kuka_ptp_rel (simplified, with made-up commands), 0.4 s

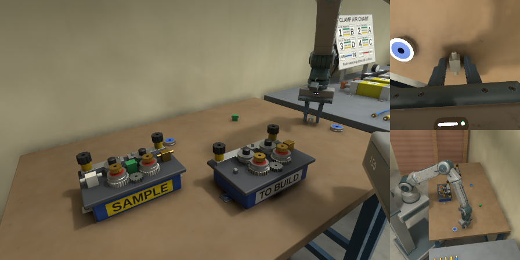R joints 49 54 -29 99 40 38 -2, 243 -497 19, 0 0 -100, 99 -14 0, 31. Torso joints 557. Base. Camera 345 397 359, 36 -83 -42, -92 -38 -5

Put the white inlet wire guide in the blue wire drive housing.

PTP_REL {A1 0.04, A2 0.10, A3 0.00, A4 -0.12, A5 -0.01, A6 0.06, A7 0.02}
GRIP(0.2)
